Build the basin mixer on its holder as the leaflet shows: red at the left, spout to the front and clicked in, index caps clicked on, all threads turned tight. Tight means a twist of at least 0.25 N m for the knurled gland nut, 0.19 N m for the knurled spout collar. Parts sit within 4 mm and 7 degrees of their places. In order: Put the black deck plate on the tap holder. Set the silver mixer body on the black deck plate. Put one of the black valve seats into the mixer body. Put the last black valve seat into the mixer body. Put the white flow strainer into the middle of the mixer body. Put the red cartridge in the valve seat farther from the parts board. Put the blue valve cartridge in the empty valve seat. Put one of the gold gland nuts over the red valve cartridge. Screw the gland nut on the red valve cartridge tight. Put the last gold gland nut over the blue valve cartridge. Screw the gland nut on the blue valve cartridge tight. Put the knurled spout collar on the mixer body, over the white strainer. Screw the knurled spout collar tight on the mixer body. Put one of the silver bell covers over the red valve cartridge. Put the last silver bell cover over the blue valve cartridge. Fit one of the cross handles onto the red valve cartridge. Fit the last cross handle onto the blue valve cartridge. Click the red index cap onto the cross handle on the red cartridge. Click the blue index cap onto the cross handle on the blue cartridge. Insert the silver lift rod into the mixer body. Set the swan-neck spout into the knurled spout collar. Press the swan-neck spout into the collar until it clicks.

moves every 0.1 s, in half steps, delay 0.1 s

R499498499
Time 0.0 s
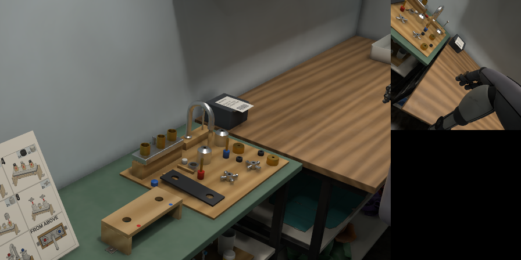C527 R659665635500600500432500573080t513490603i518589604m503590605r489590602e638583570

B504500503
B514499512
B529498525
B543498537
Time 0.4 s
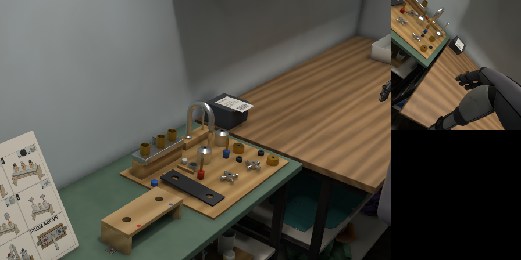C527 R655665637499600500431499572080t513490603i518589604m503590605r489590602e636583572

B554498546
B561498552
B565497555
B564497555
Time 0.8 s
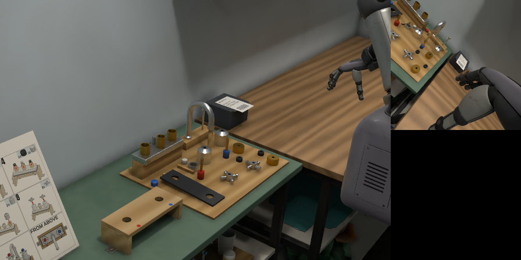C527 R618665656500600500422500562080t513490603i518589604m503590605r489590602e612583586

B559498551
B551498544
B540498534
B526499523
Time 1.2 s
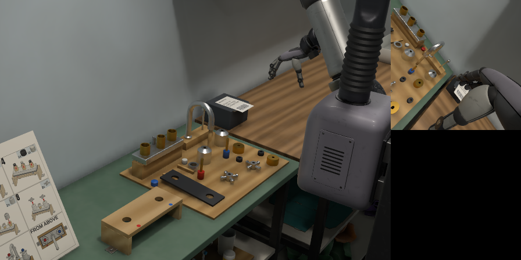C527 R578665670500600500414500551080t513490603i518589604m503590605r489590602e581583600

R508496494 B511500510
hold
hold
hold
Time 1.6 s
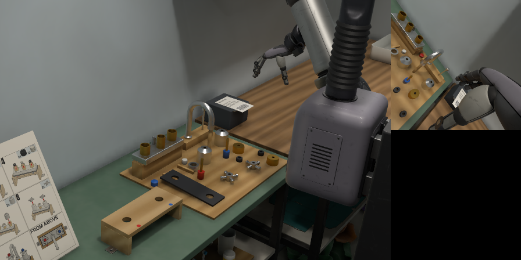C527 R571665671500600500412500548080t513490603i518589604m503590605r489590602e572583603

hold
hold
hold
hold
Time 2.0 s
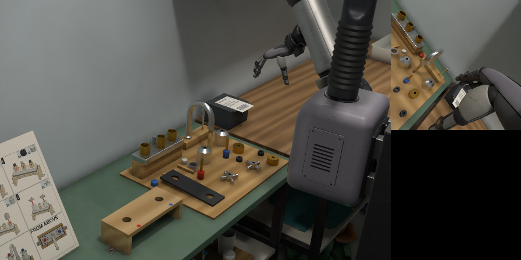C527 R571665671500600500412500548080t513490603i518589604m503590605r489590602e572583603

R501498497
R499508498e501512502
R499526498e501528502
R499546498e501546502
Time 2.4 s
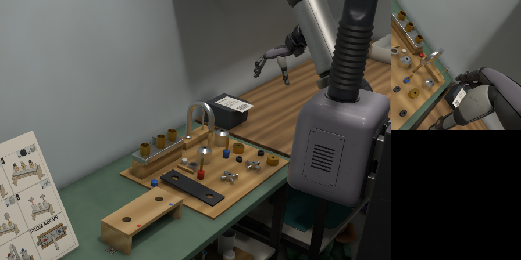C527 R571666671500600500412500548080t513490603i518589604m503590605r489590602e572583603

R499560498e502558504
R499564498e501562502
R499556498e500560500
R499540498e499546498
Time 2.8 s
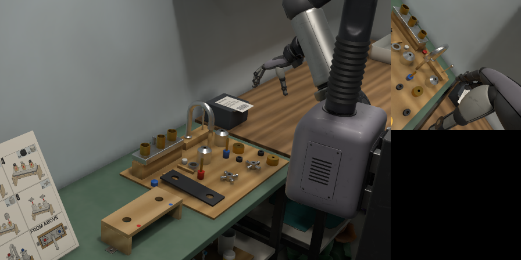C527 R571675671500600500413500548080t513490603i518589604m503590605r489590602e572591603

hold
hold
R500500496
hold
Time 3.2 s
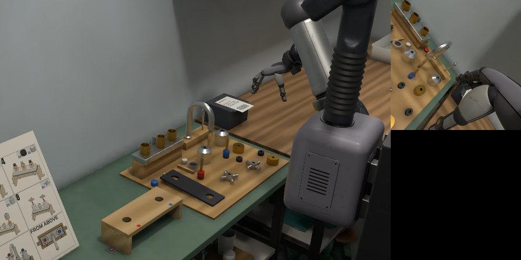C527 R571679671500600500412500548080t513490603i518589604m503590605r489590602e572597603

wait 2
E498500
E481502
E452506
E421510
E404513
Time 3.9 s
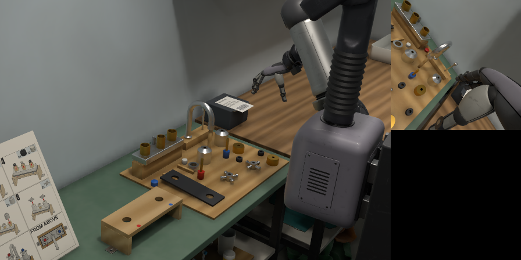C527 R571679671500600500412500548080t513490603i518589604m503590605r489590602e572596603

E408512
E434509
hold
hold
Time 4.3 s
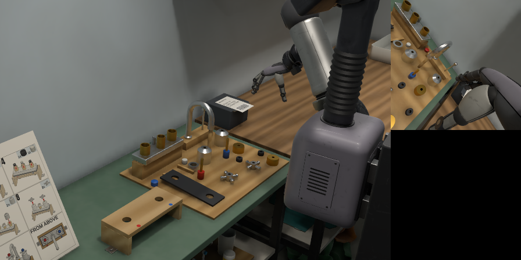C527 R571679671500600500412500548080t513490603i518589604m503590605r489590602e572596603

hold
hold
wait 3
Re513494503
Re527488501
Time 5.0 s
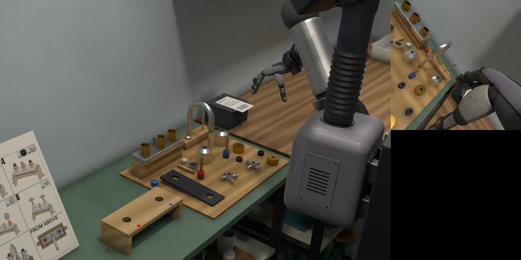C527 R571679671500600500412500548080t513490603i518589604m503590605r489590602e572596603

Re541482500
R500482497
R497460495
R478440477e494474457
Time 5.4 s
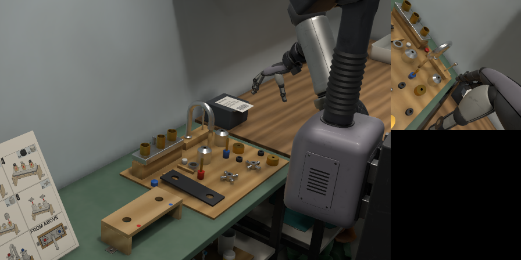C527 R571679671500600500413500549080t513490603i518589604m503590605r489590602e577594603

R455428454e478468431
R432438428e465468410
R413458410e455474397
R402476398e451482391
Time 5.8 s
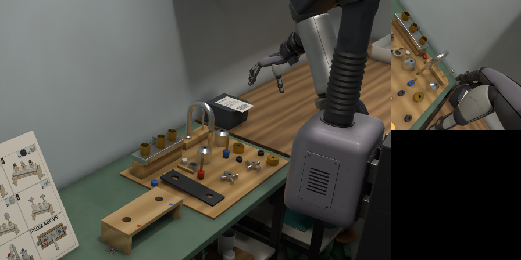C527 R566669666500600500412500548080t513490603i518589604m503590605r489590602e575590594

R397488392
R399492393e461494389
R402492395e470498394
R418494411e479502408
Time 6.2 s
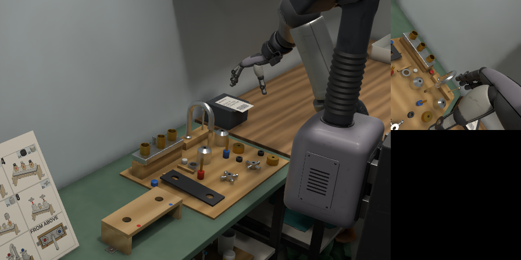C527 R551666650500600500413500548080t513490603i518589604m503590605r489590602e567587576

R434494429e492500430
R458496453e501500457
hold
hold
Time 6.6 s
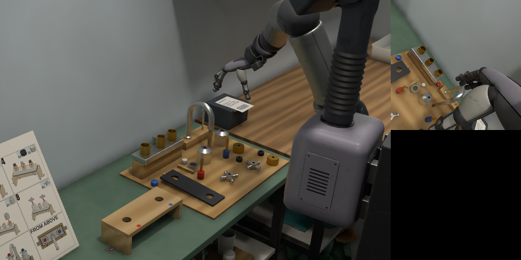C527 R539665638500600500413500549080t513490603i518589604m503590605r489590602e565588564

hold
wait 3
R500498497
R498496496
hold
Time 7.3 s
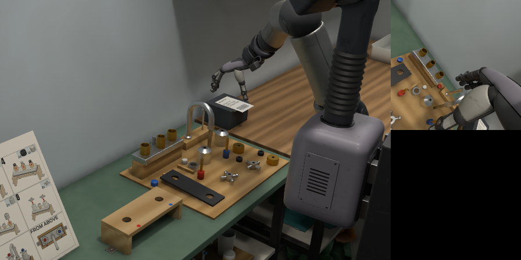C527 R538665637500600500412500548080t513490603i518589604m503590605r489590602e565587563

hold
hold
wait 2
R496502499500498500500
R490508500502496501500
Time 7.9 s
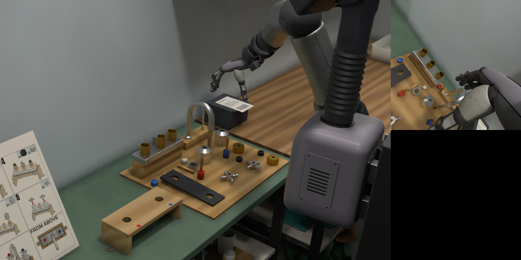C527 R538665637500600500412500548080t513490603i518589604m503590605r489590602e565587562

R479518501502492504500e508494525
R466526501502488507500e515492538
R452534500504484511500e523490552
R438540497506480512500e527490563
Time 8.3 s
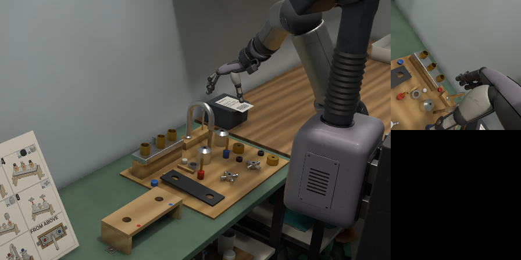C527 R534668637498600501410498545080t513490603i518589604m503590605r489590602e566587565

R425542491506478515500e532492575
R413542484506478518500e539496585
R402536475505478522500e546500593
R394524466506478525500e553506600
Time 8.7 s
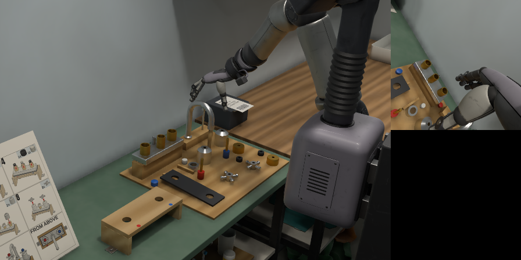C527 R523675636490599503406489534080t513490603i518589604m503590605r489590602e570586576

R390510455504480527500e561514606
R395498446506478521500e569522609
R414492441517470504500e570530608
R440488441531462487500e571536600
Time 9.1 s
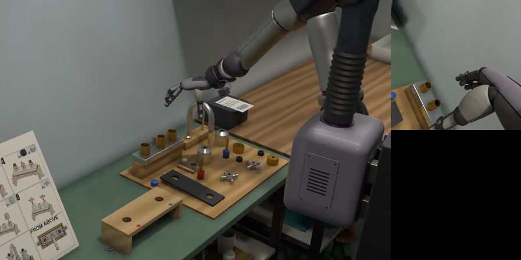C527 R506677630477597504405477522080t513490603i518589604m503590605r489590602e579587592

R459486439540452476500e563546594
R470494432536448468500
R475506423525446466500
R480512422512446466500e503586589
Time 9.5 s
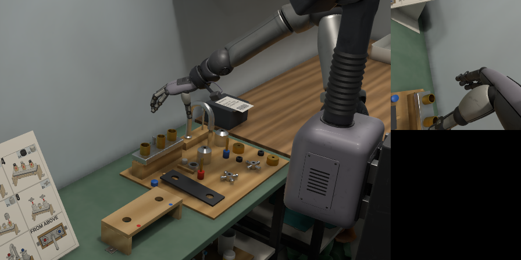C527 R499676620487598518401488495080t513490603i518589604m503590605r489590602e588594607

R492506430502444468500e499592584
R505494443497444472500e506598579
R520480459492444475500e512596568
R530472475488446480500e519594559
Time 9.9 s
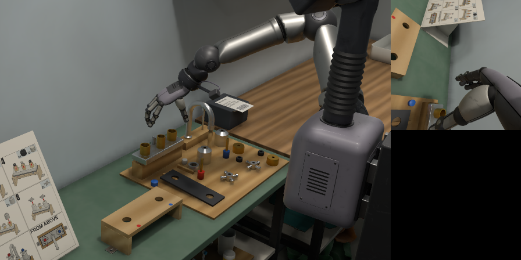C527 R498677610499598518406505466080t513490603i518589604m503590605r489590602e589607620

R539466490485448483500e522588549
R546464501483450489500e527580540
R550464512484452495500e531572532
R552464519484456497500e533564526
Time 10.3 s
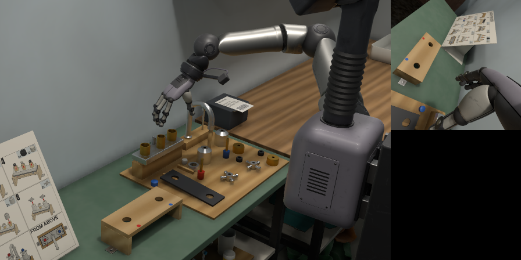C527 R504672608503599511420509441080t513490603i518589604m503590605r489590602e592621628

R552466524484462500500e532556521
R550470525486466502500e529546515
R545474524490472502500e527536511
R536480519492478504500e522528508
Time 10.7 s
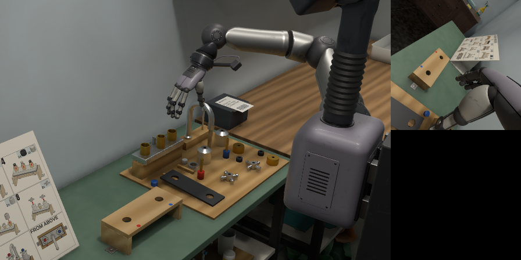C527 R512667612502600503434503425080t513490603i518589604m503590605r489590602e597630632

R527486514495484503500e516522505
R517490508
hold
hold
